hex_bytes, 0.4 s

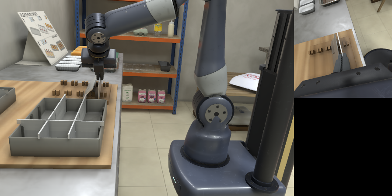R -154 244 897, -7 79 60, 99 -1 12, 2. Base. Camera 329, 2 33 94, 100 -7 0

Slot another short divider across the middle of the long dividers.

87C7FD74E800800800FFF800800800
